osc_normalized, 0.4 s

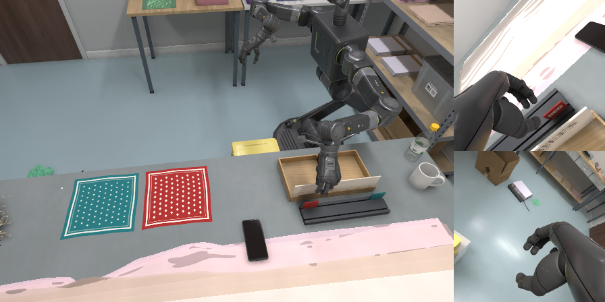R 487 -35 198, 0 0 -100, 100 0 0, 40, tips 15 19 124, 24 74 125, 6 75 125, -10 40 66, -21 39 59. L 423 743 154, -1 2 -100, -24 -97 -2, 20, tips 15 -29 125, 24 -64 126, 6 -64 125, -10 -40 66, -21 -39 60. Base. Camera 895 1246 1081, -14 -62 -77, -98 21 1

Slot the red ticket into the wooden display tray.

[-0.001, 0.000, 0.000, 0.000, 0.000, 0.000, 0.15, 0.000, 0.000, 0.000, 0.000, 0.000, 0.000, 0.000, 0.000, 0.000, 0.000, 0.000, 0.000, 0.000, 0.000, 0.000, 0.065, 0.075, -0.212, -0.027, -0.018, 0.194, 0.58, 0.000, 0.000, 0.000, 0.000, 0.000, 0.000, 0.000, 0.000, 0.000, 0.000, 0.000, 0.000, 0.000, 0.000, 0.000, 0.000, 0.000, 0.000]
